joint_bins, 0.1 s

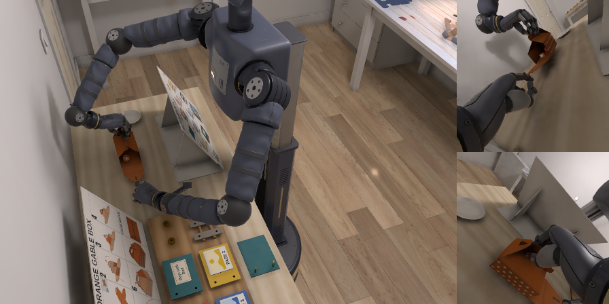R joints 76 28 -114 63 -63 103 21, 435 -249 124, -25 2 -97, -96 -17 24, 0, tips 17 41 124, 21 55 126, 4 53 125, -12 50 122, -28 50 109. L joints 39 35 -92 86 35 3 10, 434 8 14, 18 -38 -91, -39 82 -42, 0, tips 32 -78 94, 28 -110 121, 5 -40 64, -10 -37 59, -22 -37 54. Torso joints 837. Base. Camera 547 1070 1271, -28 -65 -71, -92 40 -1

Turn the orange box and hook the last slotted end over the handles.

125 126 128 123 127 127 125 0 128 128 128 128 128 128 128 128 128 128 128 128 128 128 128 126 127 131 129 127 126 127 0 128 128 128 128 128 128 128 128 128 128 128 128 128 128 128 128 128 128 128
